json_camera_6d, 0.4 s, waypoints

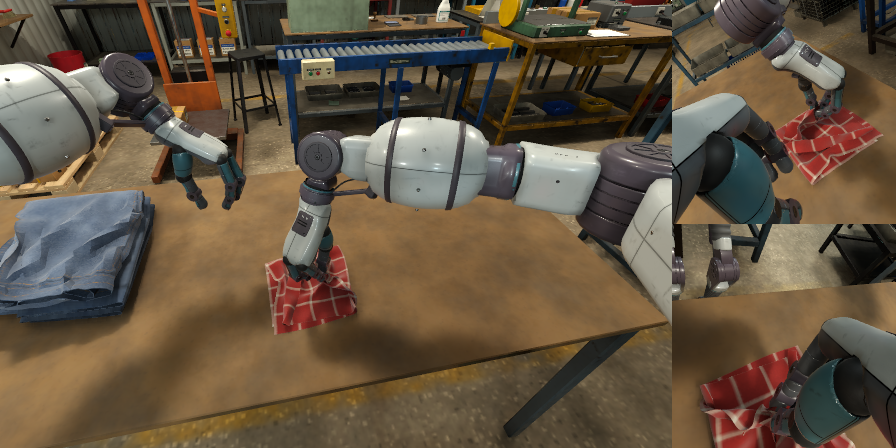R -37 100 680, 15 61 78, -61 68 -41, 0, tips 20 45 154, 30 63 155, 6 62 153. L -254 -50 674, 2 85 53, -100 6 -6, 31, tips 21 -33 153, 30 -83 155, 6 -84 155. Base. Head -12 41. Camera 600, 0 -75 -66
{"right": {"position": [-0.037, 0.100, 0.680], "rotation": [0.778, 0.414, -0.474, -0.610, 0.680, -0.407], "gripper": 0.000, "thumb": [0.020, 0.045, 0.154], "index": [0.030, 0.063, 0.155], "middle": [0.006, 0.062, 0.153]}, "left": {"position": [-0.254, -0.050, 0.674], "rotation": [0.082, 0.530, -0.844, -0.996, 0.059, -0.060], "gripper": 0.031, "thumb": [0.021, -0.033, 0.153], "index": [0.030, -0.083, 0.155], "middle": [0.006, -0.084, 0.155]}, "base": [0.000, 0.000, 0.000], "head": [-0.202, 0.721]}

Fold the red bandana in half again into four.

{"right": {"position": [-0.065, 0.124, 0.674], "rotation": [0.646, 0.502, -0.574, -0.729, 0.629, -0.270], "gripper": 0.000, "thumb": [0.026, 0.085, 0.136], "index": [0.028, 0.035, 0.142], "middle": [0.007, 0.052, 0.148]}, "left": {"position": [-0.254, -0.050, 0.674], "rotation": [0.082, 0.530, -0.844, -0.996, 0.059, -0.060], "gripper": 0.030, "thumb": [0.022, -0.032, 0.153], "index": [0.030, -0.083, 0.155], "middle": [0.006, -0.084, 0.155]}, "base": [0.000, 0.000, 0.000], "head": [-0.201, 0.721]}
